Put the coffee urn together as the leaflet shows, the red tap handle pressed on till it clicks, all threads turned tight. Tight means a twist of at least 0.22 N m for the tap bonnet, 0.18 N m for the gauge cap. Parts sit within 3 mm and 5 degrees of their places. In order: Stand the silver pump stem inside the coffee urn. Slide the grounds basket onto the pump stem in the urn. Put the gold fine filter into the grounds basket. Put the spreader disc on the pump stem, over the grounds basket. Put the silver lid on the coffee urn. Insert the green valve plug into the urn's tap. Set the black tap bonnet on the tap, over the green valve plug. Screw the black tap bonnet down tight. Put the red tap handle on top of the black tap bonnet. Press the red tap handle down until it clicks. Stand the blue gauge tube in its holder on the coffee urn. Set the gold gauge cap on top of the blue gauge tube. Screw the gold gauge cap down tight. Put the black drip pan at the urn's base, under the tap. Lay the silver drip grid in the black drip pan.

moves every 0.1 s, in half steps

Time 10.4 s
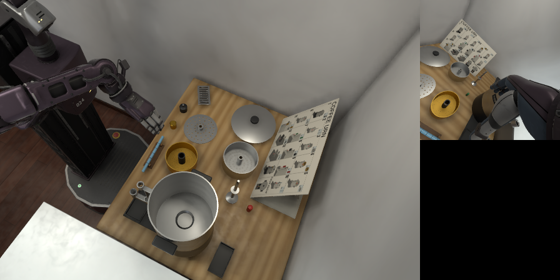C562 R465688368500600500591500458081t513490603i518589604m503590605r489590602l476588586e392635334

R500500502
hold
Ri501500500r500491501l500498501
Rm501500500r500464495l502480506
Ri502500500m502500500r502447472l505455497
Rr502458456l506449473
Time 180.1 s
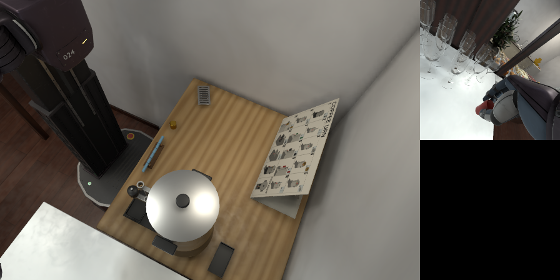C562 R394688237500600500432500427014t513525604i520550606m505552605r491536547l482535542e364630304

hold
hold
R505502514500494500500
R514506529500486500500
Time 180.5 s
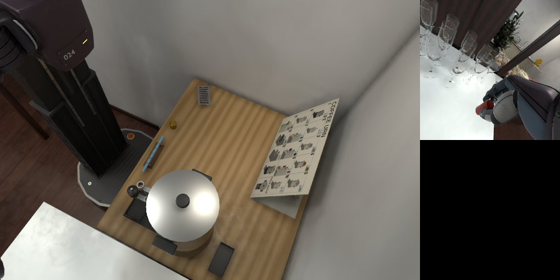C562 R395689238500600500434500425013t512525604i520550606m505552605r491536547l482535542e364630304

R523512549500476500500
R530518562500468500500
R535522572500462500500
R537522574500462500500
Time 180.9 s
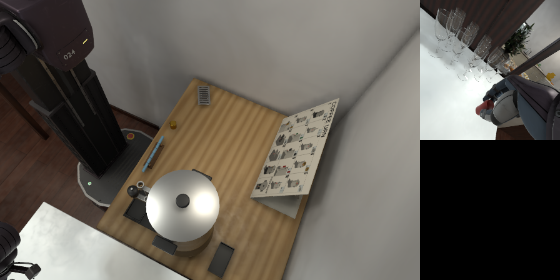C562 R401693250500600499452499412013t512525604i520550606m505552605r491536547l482535542e357631306

R537522574500460500500
R537524574502460500500
R539524574502460500500
R539522574502462498500
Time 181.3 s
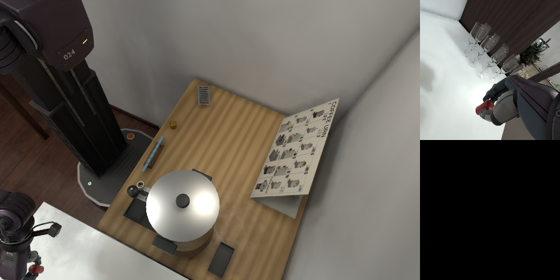C562 R407697263500600500475500403013t512525604i520550606m505552605r491536547l482535542e352633308

R537522574500462498500
R537524574500462500500
R537524574500460500500
R537522572502460500500
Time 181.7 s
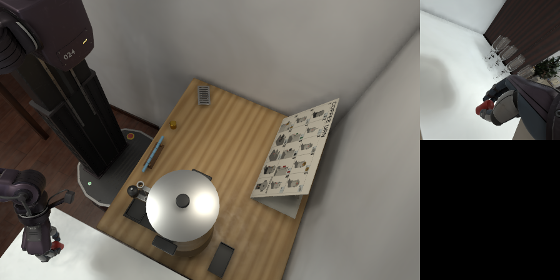C562 R414702278500600499502499400013t512525604i520550606m505552605r491536547l482535542e350634309

R537522572502460500500
R537524572500462500500
R539524574500462500500
R539524574500460500500
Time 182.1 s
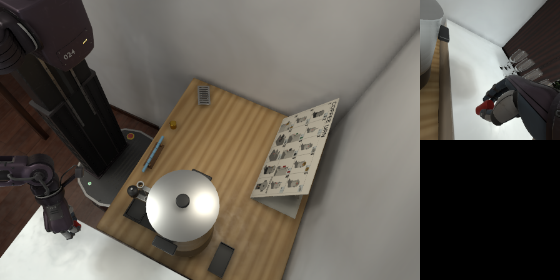C562 R423707294500600500533500405013t512525604i520550606m505552605r491536547l482535542e353635308

R539522574502460500500
R537522572502462500500
R537524574500460500500
R537524574500460500500
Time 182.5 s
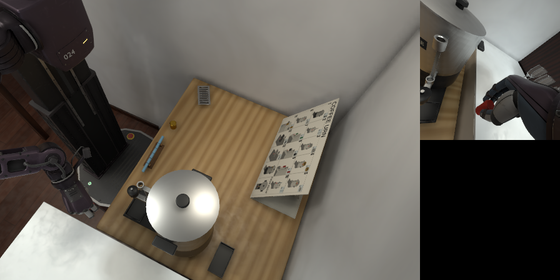C562 R430712309500600499557500418013t512525604i520550606m505552605r491536547l482535542e359637305

R537524574500460500500
R539522572500462500500
R539524574500462500500t503517494
R541524572502462500500
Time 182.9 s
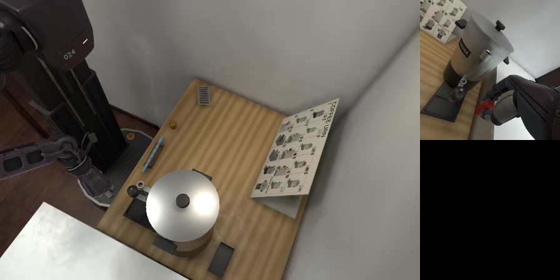C562 R437717323500600500577500436013t513525604i520550606m505552605r491536547l482535542e369641303

R554526559502464500500e568516492
R567526540500470498500e576512493
R565520516500480498500
R550514499
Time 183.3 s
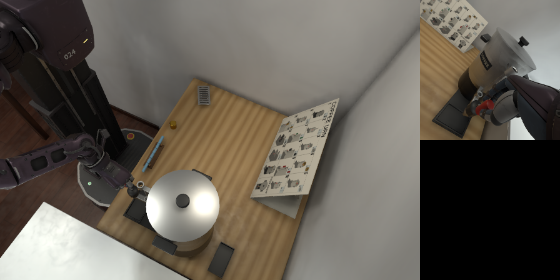C562 R448722330500600500587500451013t513525604i520550606m505552605r491536547l482535542e383644302

R530506492500498500500
R516502495
R506500498
R502500500
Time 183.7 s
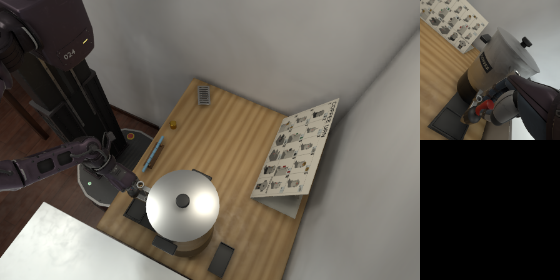C562 R452723329500600500588500452013t513525604i520550606m505552605r491536547l482535542e387644302

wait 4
R498500502
hold
hold
hold
R498500502
R494502500500502500500
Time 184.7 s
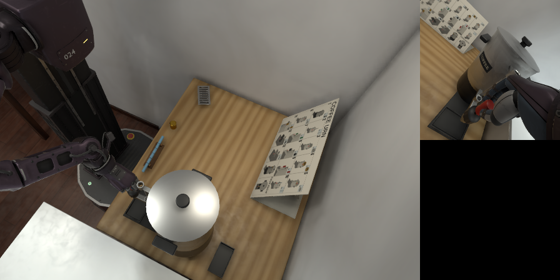C562 R452723329500600500588500452013t513525604i520550606m505552605r491536547l482535542e386644302

R492506500500504498500
R496508500
R500510502
R502510502
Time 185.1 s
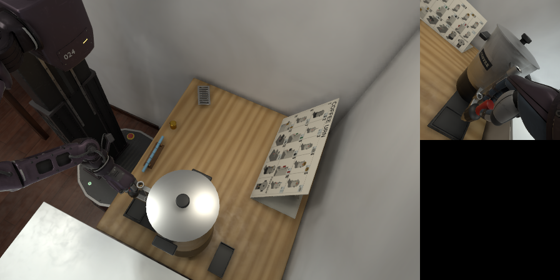C562 R451725328501600500587499450013t513525604i520550606m505552605r491536547l482535542e386645302

R500510502
R500510502
R500498502
hold
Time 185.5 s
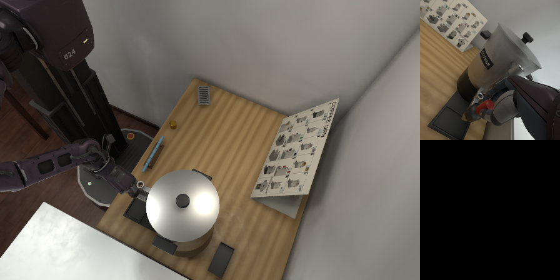C562 R451726328501600500587499450013t513525604i520550606m505551605r491536547l482535542e386646303

hold
hold
Rt501517495i498490496
hold
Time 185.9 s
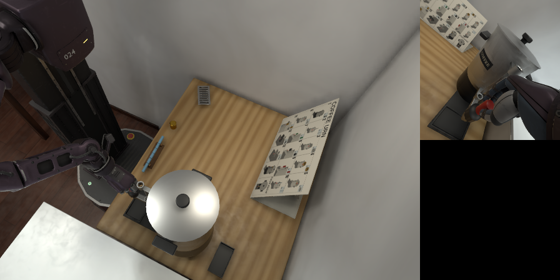C562 R451725328501600500587499450014t513524604i520550606m505551605r491536547l482535542e386646303

R500498502
R500492502
R500486504
R500486504
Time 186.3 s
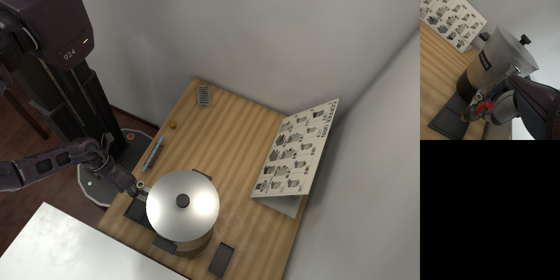C562 R451724328501600500587499450014t512524605i520549605m505551605r491536547l482535542e385645302

R500492502
hold
R502498502
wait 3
R500500502
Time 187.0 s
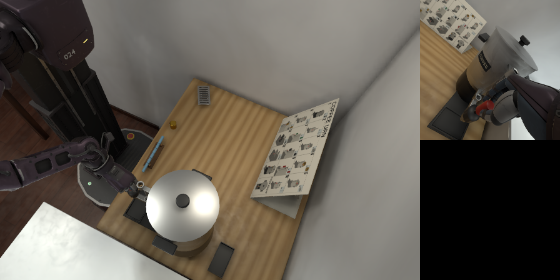C562 R451723328501600500587499450014t512524605i520549605m505551605r491536547l482535542e385645302

R502502502500500502500
R504506502
R504508502
R502510502
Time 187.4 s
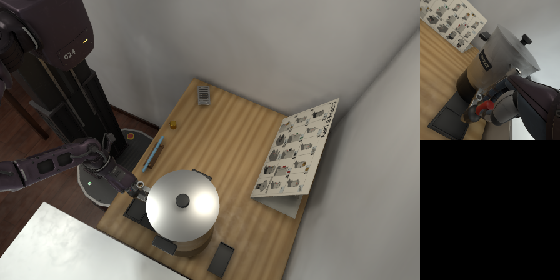C562 R452724328500600500587500450014t512524605i520549605m505551605r491536547l482535542e386645302

R500510502
R498510502
R498508502
R500508502
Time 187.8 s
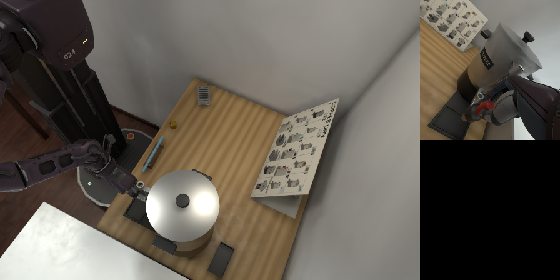C562 R451726328500600500587500450014t512524605i520549605m505551605r491536547l482535542e387646303

R502508502
R500508504t503519494
R500504504
hold
hold
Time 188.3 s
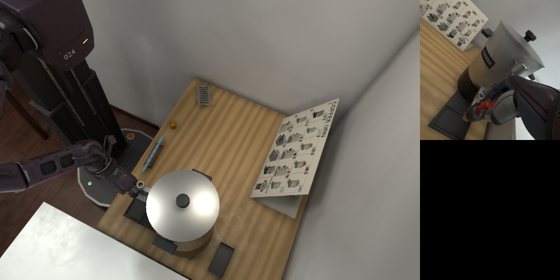C562 R451727328500600500587500450014t513524605i520549605m505551605r491536547l482535542e387647303

Rt502513497i499494498m500495498
Rt500504499i500498499m500498499
Rt500499500i500501500m500501500
R500498502t500497500i500503500m500503500
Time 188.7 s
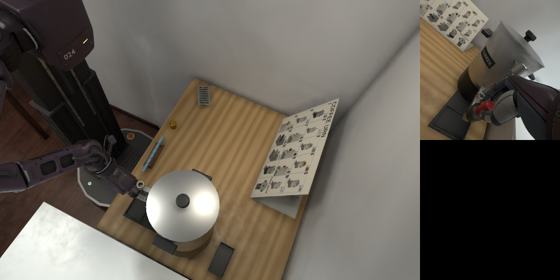C562 R451727328500600500587500450017t512522605i520551605m505553605r491536547l482535542e387647303

R500486502t500495500i500506500m500505500
R500474502i500508500m500506500r500498502l500499501
R498468504t500499500i500506500m500504501r500499505l500498504
R496472504t500501500r500499504l501497504
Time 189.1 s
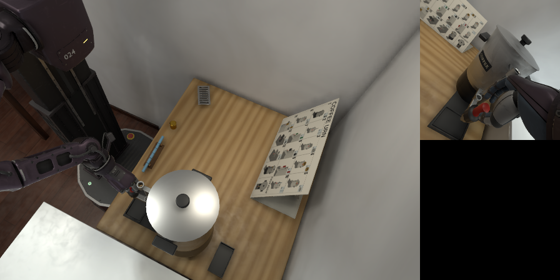C562 R451723328501600500587500450027t512519605i520558605m505559605r491534550l482534545e386645302

R496482504l501499505
Rr500501503
Rr500500503
Rr500500502l500500502
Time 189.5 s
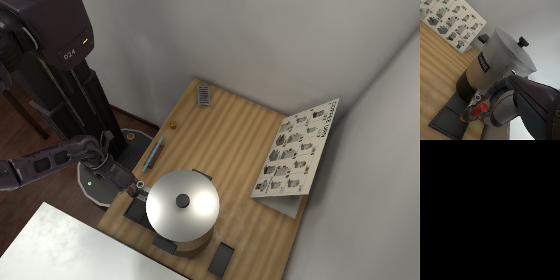C562 R451721329500600500587500450026t512520605i520559605m505559606r491534554l482533549e385644302

Rr500500502
hold
Rt500506500i500495500m500494500r500499501
hold
Rt500506500i500495500m500494500
Rt500505500i500495500m500494500
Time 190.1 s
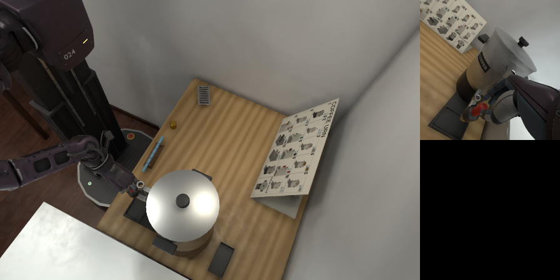C562 R451721329500600500587500450015t513525605i520554605m505553606r491534555l482533550e385644302

Rt500505500i500495500m500494500
Rt500505500i500495500
Rt500504499i499498500m500497499
R500504502t501509497i499495499m500495498r500501499l500500499
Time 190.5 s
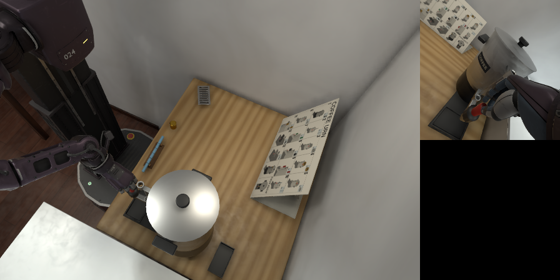C562 R451721329500600500587500450004t513531605i520548605m505547606r491533555l482533550e385644302

R500510502t500501500i500498500m501500500r500501500l501500500
R500514502m500501500r500500501
R500514504l500500501
R500516504m500503502
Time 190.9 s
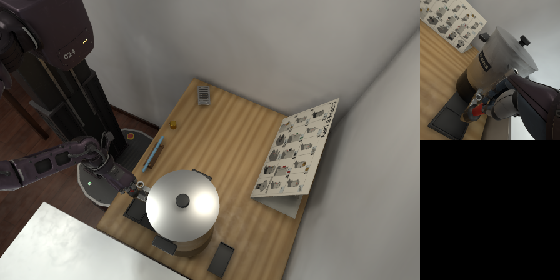C562 R451723329501600500587499450000t513532604i520547605m505544603r492534556l482533550e385645302

R498520502500500502500t500499500m500505503
R498522502
R498524502
Rm501507505
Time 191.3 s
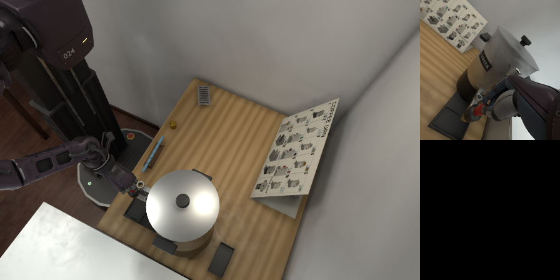C562 R451724329501600499587499450001t512531604i520547605m505543601r492534556l482533550e386646303

R498524500m501508506
R496526502
Rm501509506
R496528504t501501500m501509507
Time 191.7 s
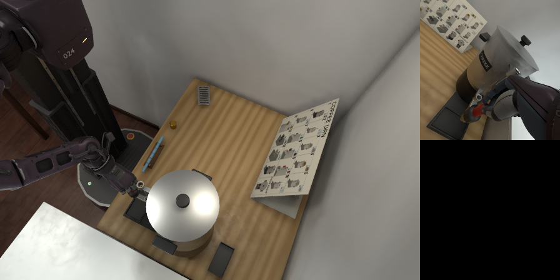C562 R451724328501600499587498451001t512531604i520547606m505543601r492534556l482533550e386646303

Rm501510507
Rm501511508
Rm502512508
Ri500501500m502512509
Rm502513509
Rm502514509
R496528504t501502500m502515509
Ri500499500
R504496500502500502500t501488500i500512500m502532508
R502484502t501479500i500518500m502542506
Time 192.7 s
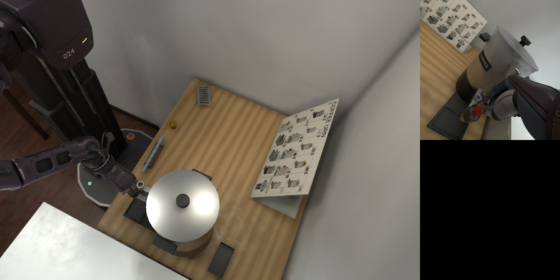C562 R451723328501600499587499450001t513531604i520548606m505543602r492534556l482533550e385646303

R500474502t500480500m501543503
R489466509t499491500m498504497
R496464524t499499500m499491497
R511478551500498500500m500487497
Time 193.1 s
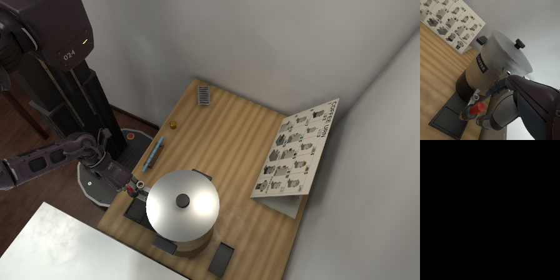C562 R449718330500600500587500450045t513512605i520565606m505573607r492534556l482533550e383643302

R530508570m501491497e570520506
R547540575500498502500m500495499
R553562575
R549568575500498500500
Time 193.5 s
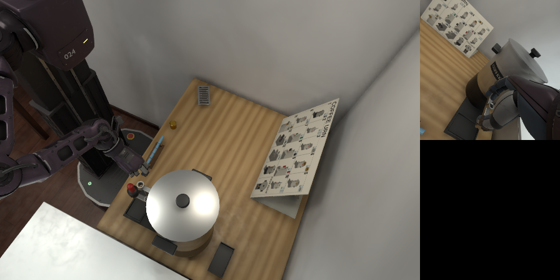C562 R456722342500600500587500451040t513513605i520565606m505565605r492534556l482533550e400651306

R543570579500496498500e583568547
R539570582e575566553
R533568584500498500500e566566560
R527570586500498500500e556568567
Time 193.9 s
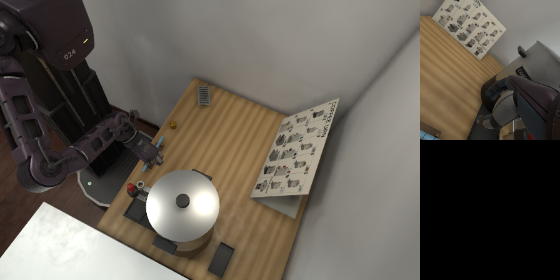C562 R465736357500600500588500453040t513513605i520565606m505565605r492534556l482533550e415665316

R520572589e549568571
R513570587500498500500
R508568590500496500500
R502568592
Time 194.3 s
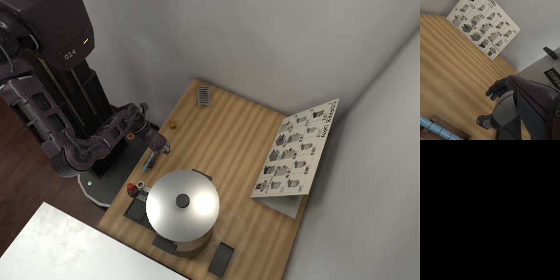C562 R468752377500600500589500454040t513513605i520565606m505565605r492534556l482533550e424678332

R494566591e515556583
R490564589500498498500
R489554577e491550575
R490542559500498500500e482544557
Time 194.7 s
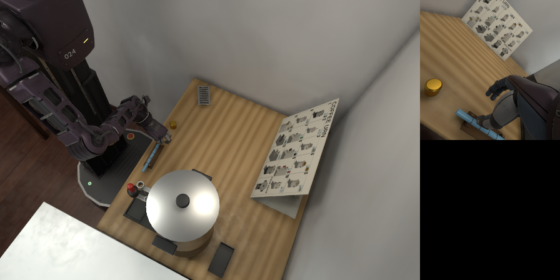C562 R467765395500600500590500455040t513513605i520565606m505565605r492534556l482533550e425690348

R494526536e484528537
R497516520e487518521
R499508510e489512511
Re486510505
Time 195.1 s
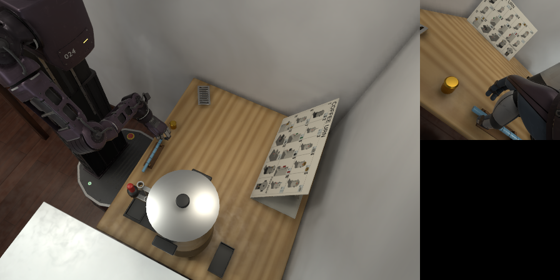C562 R466769400500600500590500456040t513513605i520565606m505565605r492534556l482533550e422694354

hold
hold
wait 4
R500500500
hold
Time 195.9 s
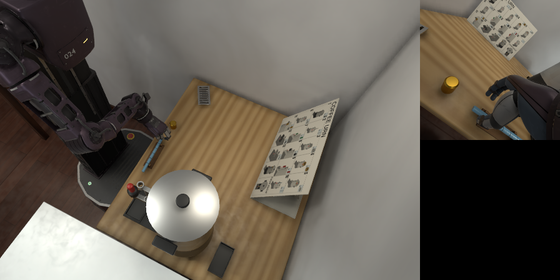C562 R466769400500600500590500456040t513513605i520565606m505565605r492534556l482533550e420695354

hold
hold
R502512500t500505500i500494500m500496501
R502524500
R502532502t500505500i500494500m500495500
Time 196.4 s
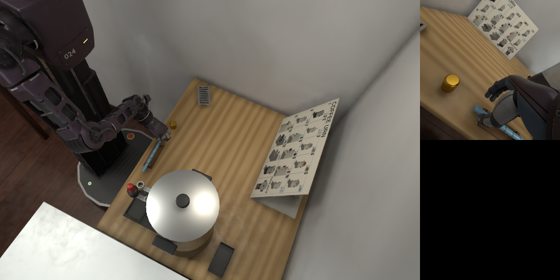C562 R466771399500600500590500456033t513516605i520561606m505562606r492534556l482533550e420695355

R500534502t500505500i500494500m500494500
R502532500t500505500i500494500m500494500
R500526500t500506500i500494500m500494500
R500514500t500506500i500494500m500494500
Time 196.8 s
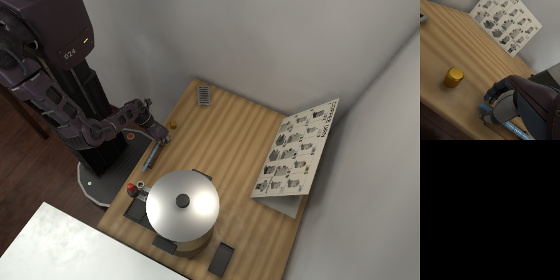C562 R466778399500600500590500456018t513523605i520553606m505554606r492534556l482533550e419697358

Rt500505500i500494500m500494500
Rt500506500i500494500m500494500
Rt500506499i500493499m500494499
Rt500502499i500497499m500498499
